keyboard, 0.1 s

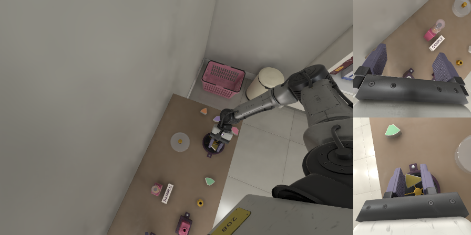R 191 849 175, -34 67 -67, -89 0 45, 33. L -153 717 -196, -19 67 72, 97 0 26, 94. Base. Head -39 69. Camera 933, 0 93 36, 100 0 0

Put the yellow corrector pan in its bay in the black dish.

R> d10 f2 w6 q6 x5
